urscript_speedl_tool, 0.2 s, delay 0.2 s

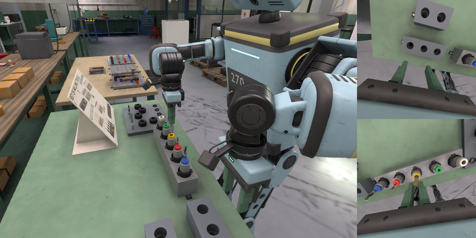R -25 375 681, 0 100 0, -23 0 97, 13. L 122 355 309, 0 100 0, -31 0 95, 46. Base. Camera 1413, 0 48 88, 100 -1 0

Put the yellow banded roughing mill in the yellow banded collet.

speedl(in_tool([-0.004, -0.001, 0.065, 0.00, 0.00, 0.00]), a=5) # right
rq_move(255) # right
speedl(in_tool([0.000, 0.000, 0.000, 0.00, 0.00, 0.00]), a=5) # left
rq_move(148) # left
set_base([0.000, 0.000, 0.00])
